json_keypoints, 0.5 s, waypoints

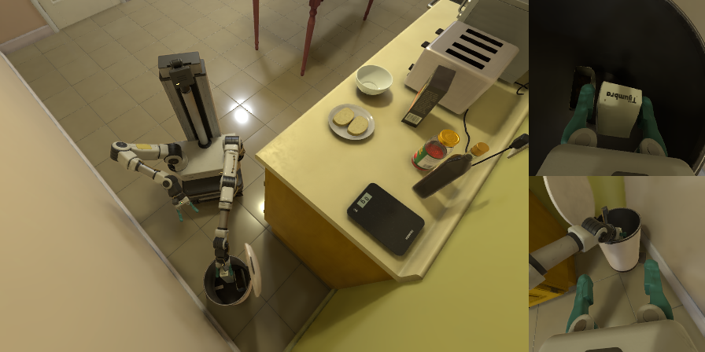R 469 -100 523, 80 32 -51, 40 -91 5, 72. L 756 19 309, 69 -7 -72, -7 -100 3, 60. Camera 938 191 1741, -45 10 -89, 19 98 1
{"right": {"points": [373.1, -138.1, 584.4, 450.3, -57.4, 520.7, 487.1, -141.6, 525.2]}, "left": {"points": [673.4, 27.9, 395.0, 753.1, -20.7, 309.8, 759.0, 58.8, 307.3]}}

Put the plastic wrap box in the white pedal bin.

{"right": {"points": [373.2, -138.6, 585.1, 450.4, -58.0, 521.4, 487.2, -142.1, 526.0]}, "left": {"points": [653.7, 31.9, 455.0, 733.5, -16.8, 369.8, 739.4, 62.7, 367.2]}}
